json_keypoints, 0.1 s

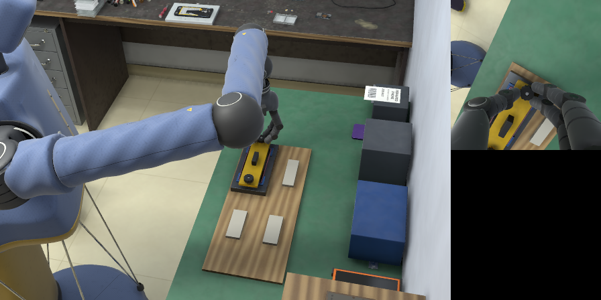R 711 144 889, 0 1 -100, 99 15 0, 18, tips 0 -21 177, 15 20 178, -15 18 177. Camera 577 -1273 2140, 1 74 -68, 100 -6 -5
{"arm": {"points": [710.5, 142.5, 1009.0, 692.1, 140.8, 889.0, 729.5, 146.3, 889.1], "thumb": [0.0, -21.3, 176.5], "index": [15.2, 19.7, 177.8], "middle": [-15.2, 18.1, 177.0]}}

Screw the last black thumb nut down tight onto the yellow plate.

{"arm": {"points": [711.9, 142.9, 1009.9, 700.7, 141.1, 889.8, 724.5, 145.4, 890.0], "thumb": [0.0, -22.3, 176.5], "index": [15.2, 20.7, 177.8], "middle": [-15.2, 19.1, 177.0]}}
